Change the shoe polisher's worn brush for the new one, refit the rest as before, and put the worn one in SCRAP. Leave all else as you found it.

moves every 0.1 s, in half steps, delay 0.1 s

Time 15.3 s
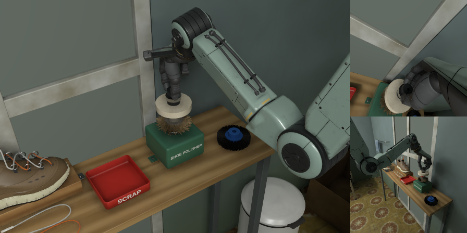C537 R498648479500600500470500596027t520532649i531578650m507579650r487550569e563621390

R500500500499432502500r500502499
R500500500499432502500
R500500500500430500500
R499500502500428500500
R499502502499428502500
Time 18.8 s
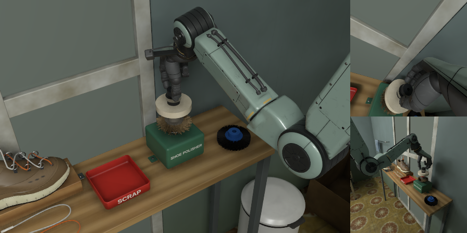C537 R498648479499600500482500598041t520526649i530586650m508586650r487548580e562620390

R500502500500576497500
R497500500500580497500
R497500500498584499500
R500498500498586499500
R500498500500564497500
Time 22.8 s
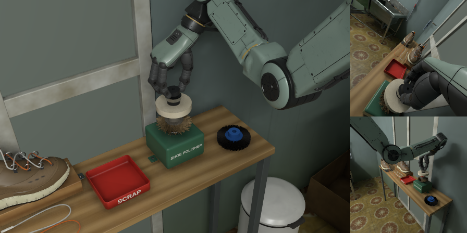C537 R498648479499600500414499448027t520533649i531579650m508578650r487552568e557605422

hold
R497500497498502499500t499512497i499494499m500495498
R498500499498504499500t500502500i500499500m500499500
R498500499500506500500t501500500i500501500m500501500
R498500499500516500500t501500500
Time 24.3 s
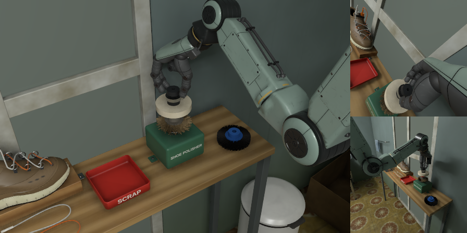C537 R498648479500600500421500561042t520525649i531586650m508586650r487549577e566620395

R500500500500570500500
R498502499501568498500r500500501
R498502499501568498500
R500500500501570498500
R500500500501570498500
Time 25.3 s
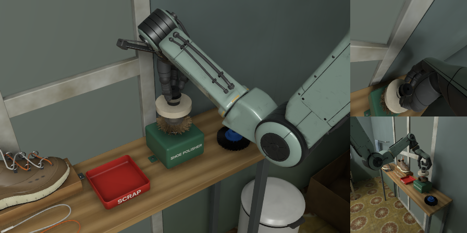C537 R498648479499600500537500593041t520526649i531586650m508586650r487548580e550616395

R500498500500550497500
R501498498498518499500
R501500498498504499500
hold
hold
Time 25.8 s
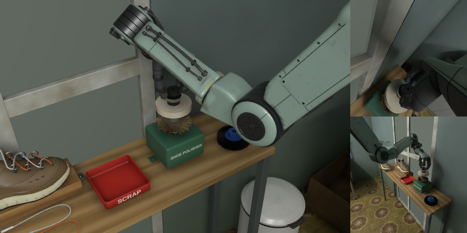C537 R498648479500600501575500566041t520526649i531586650m508586650r487548580e542610401

Rt499503500i500498500m500498500
R500500500500498500500t499506500i500495500m500495500
Ri500495500
R501500498500498500500t500505500i500495500m500495500
R500500500500496500500t500505500i500495500m500495500
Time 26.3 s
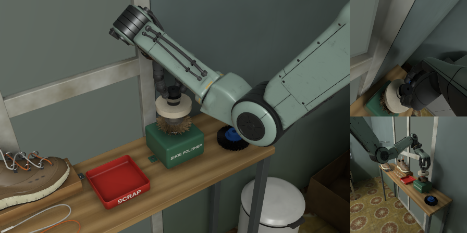C537 R498648479500600500575500567033t519530649i531582650m508582650r487548580e542611401

R500500500500494500500t500500499i500495500m500495500
R500500500500494500500t500505499i500498499m500498499
R500500500500488500500t501513496i499495498m500496497r500500497
R498500499500460500500t501521495i499492498m500493497r500500496
R500500500500432500500i499492498m500492497
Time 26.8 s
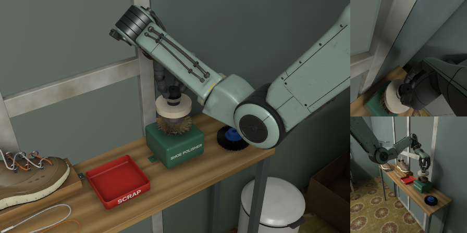C537 R498648479500600500570500571028t520532649i531579650m508579650r487548579e543612400

R502498501500420500500t502519495i499491498m500491497r500500496
R502500501500420500500
R502500501502424501500r500500497
R500500500500426503500r500501497
R500500500499428502500
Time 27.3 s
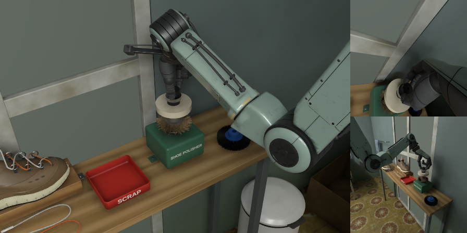C537 R498648479501600500515500599027t520533649i531579650m508579650r487548574e557619391

R499500502500432500500r500501497
R499500502502432501500
R500500500500432500500r500501497
R499500502500432500500
R499500502499432502500
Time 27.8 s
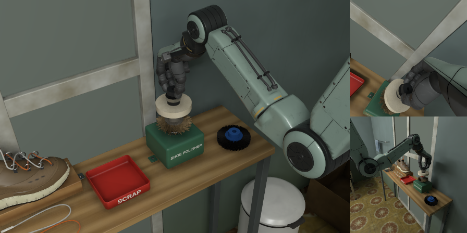C537 R498648479501600500445500583027t520533649i531579650m508579650r487550569e565621391

R500500500499430502500r500502499
R497500500500430500500
R497500500500428500500
R498500499498424499500
R498500499498420499500
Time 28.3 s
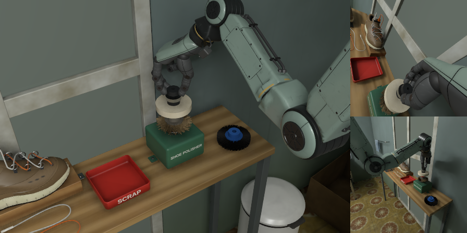C537 R498648479500600501407500538027t520533649i531578650m508579650r487552567e565618401

R498500499498418499500
R498500499498416499500
R498500499498416499500
R498500499497440500500
hold
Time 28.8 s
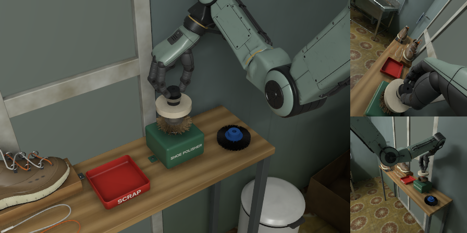C537 R498648479500600501407500463027t520533649i531578650m508579650r487552567e558607420

hold
Rt500516496i498493498m500494498
R497500497500504497500t500507498i499497499m500497499
R497500497501508498500t501500500i501500500m500500499
R498500499500516500500t501500500i501501500m500501500
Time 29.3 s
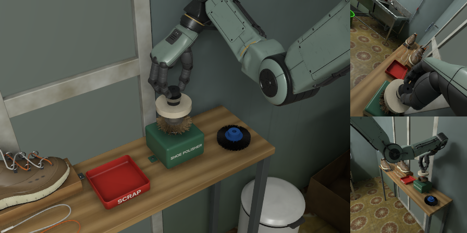C537 R498648479500600500415500447028t520532649i531579650m508579650r487552567e557605423

R500500497500544500500t501500500
R500502497498572499500i500502500m500502500
R503502497500584500500t501499500i499503500m500503500
R501500498500586500500t501496499i499506500m500506500r500499502
R500500497501584498500t500496499r500497507
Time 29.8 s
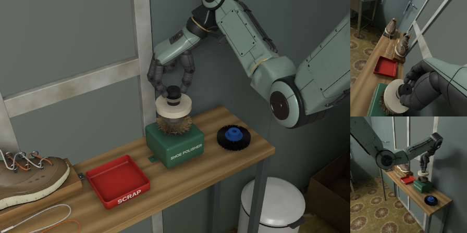C537 R498648479500600500401500484032t520529649i532580650m508580649r487552567e562613411

R498500499501578498500t499497500r500497508
R500502500502574501500r500498508
R500502500502574501500t499500500r500499506
R500500500501572498500
R500498500501570498500t500501500r500500502
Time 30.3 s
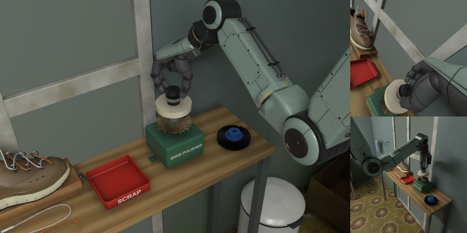C537 R498648479500600499416500555042t520525649i531586650m508586650r487549577e566620395

R500500500503570500500
R500500500501570498500
R500500500501568498500
R500500500501568498500
R500500500500572500500
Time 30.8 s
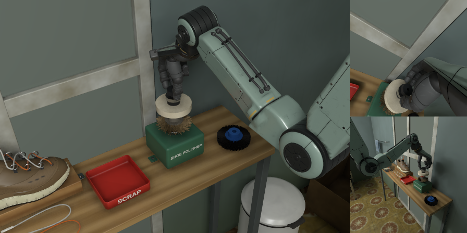C537 R498648479500600500468500595041t520526649i531586650m508586650r487548579e563621390

R500500500500576500500
R500500500500578497500
R500500500500580497500
R500498500500584497500
R500498500500582497500
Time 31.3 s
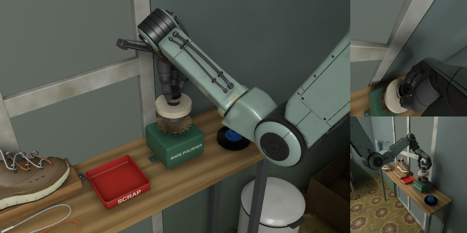C537 R498648479499600500537500593041t520526649i531586650m508586650r487548579e550616395

R500498500501552498500
hold
R501500498498502499500
hold
hold
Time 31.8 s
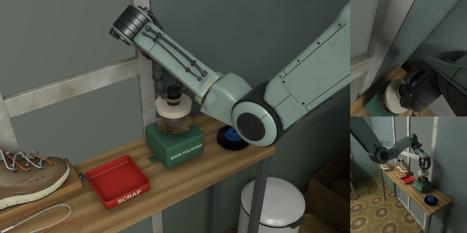C537 R498648479500600501575500566041t520526649i531586650m508586650r487548579e542611401

R499500502t500501500i500498500m500499500
Rt500505500i500495500m500496500
R500500500500498500500i500495500
Rt500504500i500495500m500496500
R500498500500496500500t500504500i500495500m500496500
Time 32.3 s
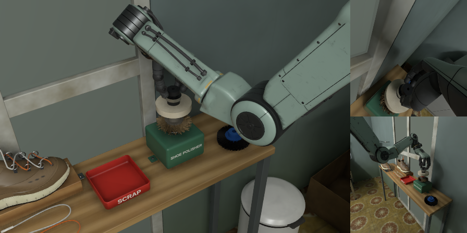C537 R498648479500600500575500567033t520530649i531582650m508583650r487548579e542610401

R500500500500494500500t500499500i500499500m500496500
R500500500500494500500t500501500i500498500m501500500
R500500500500488500500t500508498i499495499m500498499r500500499
R500500500500460500500t501516496i499492498m500495498r500500496
R500500500500432500500t501520495i498490497m499492497
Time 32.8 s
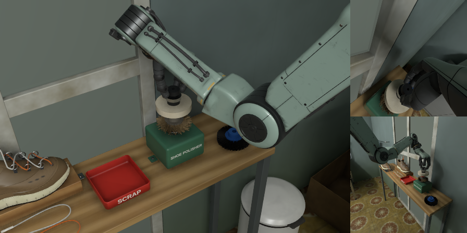C537 R498648479500600500570500571030t520531649i531579650m508580650r487548579e543611400

R503500500500420500500r500500496
R503498500502420501500i499490497m500492497r500500497
R502498501500424503500r500500497
R502500501500426503500r500501497
R502498501502428501500
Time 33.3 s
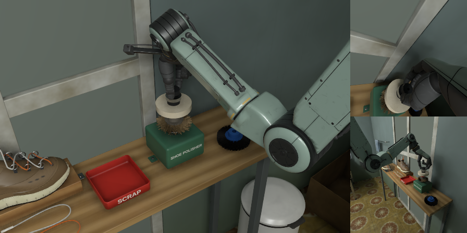C537 R498648479500600500508500600027t521533648i531578650m508579649r487548573e557619392

R500498500502432501500i498491498r500501497
R502500501500432500500
R502500501500432500500t499518495r500501497
R500500503499432502500
R500500503499430502500
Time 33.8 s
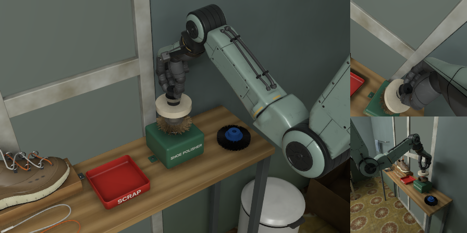C537 R498648479501600500445500583027t521533648i531578650m508579649r487550569e565621391

R500500503499430502500r499501499
R499500502499430502500
R499500502499428502500
R499500502500424500500
R499500502498422499500
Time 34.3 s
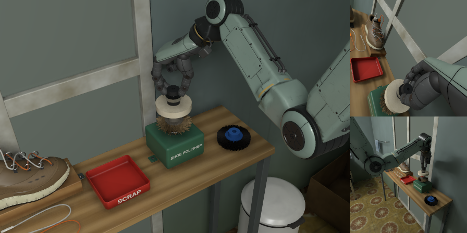C537 R498648479500600501405500531027t520532648i531578650m508579649r486551567e565618401

R499500502497418500500
R499500502497414500500
R499500502498414499500
R497500500498442499500
R497500500498476499500
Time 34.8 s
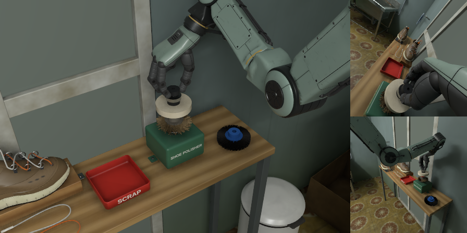C537 R498648479500600501407500462027t521533648i531578650m508579649r486551567e558607420

hold
hold
R497500500498502499500t499511497i499495498m500496499
R497500500498504499500t500502500i500499500m500499500
R497500500498508499500t500499500i500501500m500501500
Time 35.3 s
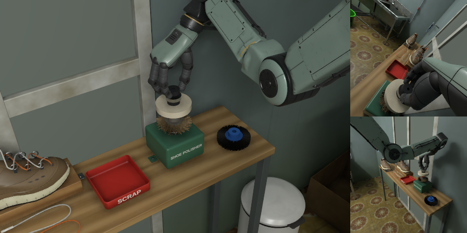C537 R498648479500600501416500446027t521532649i531578650m508579649r486551567e557605423

R497500500500516500500
R500500500500544500500i500501500m500501500
R500500500498574499500t500500499i500501500m500502500
R501500498500584500500t500497500i500504500m500504500
R500500497500584500500t500495500i499507500m500505500r500498505
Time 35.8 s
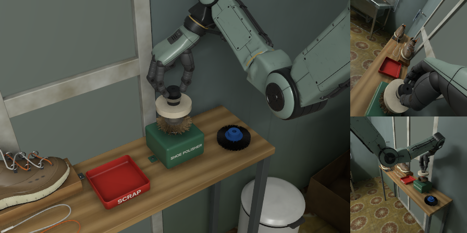C537 R498648480500600500403500476032t521529649i531580650m508581649r486551567e560610416

R500500497500582500500t499496500r501497507
R498500499502578501500t499499500i500503500r501498509
R500502500502574501500r500499507
R500502500500572500500r500500505
R500500500501572498500
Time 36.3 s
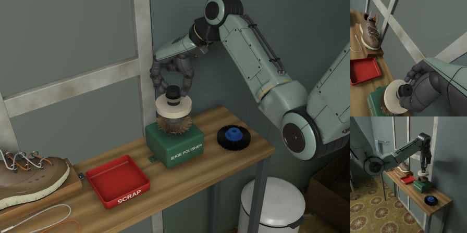C537 R498647479500600500410500543042t520525649i531587650m508585649r487548576e566619398

R500500500501570498500m500501501
R498502499500570500500
R498500499500568500500
R500500500501568498500
R499500502501568498500
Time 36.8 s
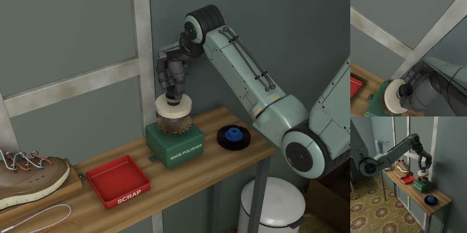C537 R498647479499600500462500592042t520526649i531587650m508587650r487548579e564621390

R499500502500570497500
R500502500498576499500
R500502500498578499500
R500500500500580497500
R498500499500586497500
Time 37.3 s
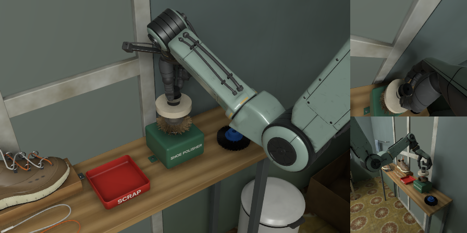C537 R498648479499600500529500596042t520526649i531587650m508587650r487548579e554618393

R498500499498582499500
R499498502498550499500
R500498500498518499500
hold
hold
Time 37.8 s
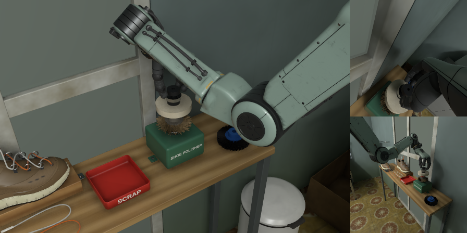C537 R498648479499600501575500566042t520526649i531587650m508587650r487548579e542611401

Rt500502500i500497500m500497500
R500500500498498499500t500505500i500493500m500494500
hold
R500500500500498500500t500504500i500493500m500494500
R500500500500496500500t500504500i500493500m500494500
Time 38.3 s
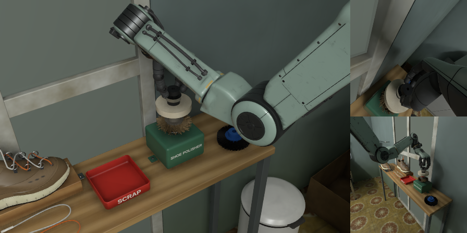C537 R498648479500600500575500567032t520530649i531581650m508581650r487548579e542610401

R500500500500494500500t500499500i500498499m500497499
R498500499500494500500t500506498i499496498m500497498
R498500499500488500500t500514496i498493497m500494497r500500497
R498500499500460500500t501520495i498490497m500492497
R501498498500432500500t501518496r500500496
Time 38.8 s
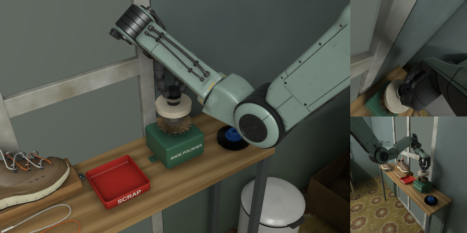C537 R498648479500600500570500571028t520532648i531578650m508579650r487548579e543611400

R501498498502420501500m500491497r500500497
R501498498502422501500r500500497
R500498500502424501500i499489497r500500497
R500500500500426500500r500501497
R500498500500428500500
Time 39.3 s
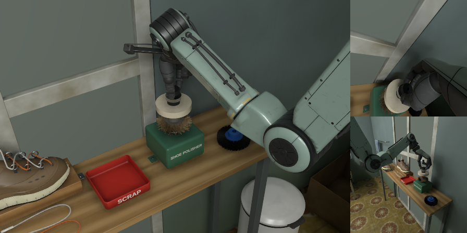C537 R498648479500600500508500600027t520532648i531578650m508579650r487549573e557619392

R500500500500430503500r500501497
R500500500500432503500
R500498500500432500500
R500500500500432500500r500501498
R500500500500432500500
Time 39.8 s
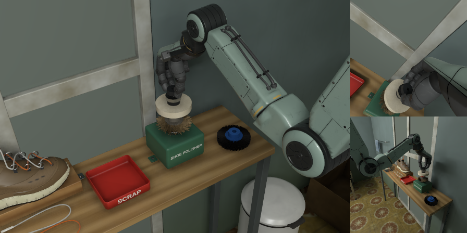C537 R498648479501600500445500583027t520532648i531578650m508578650r487550569e565621391

R501500498499430502500
R500500500499428502500
R500500500500428500500
R498500499500426500500
R500500500499422502500
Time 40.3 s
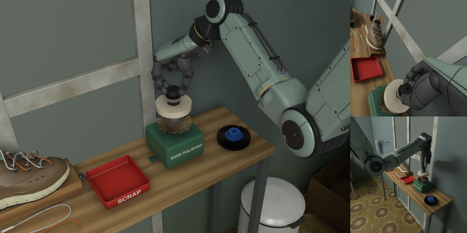C537 R498647479500600501405500531027t520532648i531578650m508578650r487551568e565618402

R500500500497418500500
R500500500498414499500
R500500500500414500500
R498500499500442500500
hold
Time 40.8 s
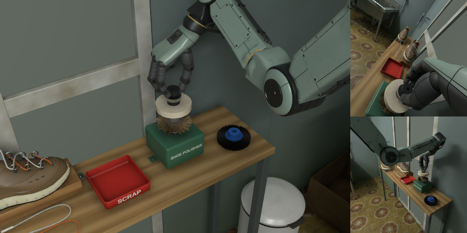C537 R498647479500600500411500455027t520532649i531577650m508578650r487551567e558607421

hold
Rt502515496i498492498m500493497r500501500
R500500500500504500500t501506499i499497499m500497499
R500500500500508500500t501500500i501500500m500501500r500499500
R501500498500516500500t500499500i500501500r500499500
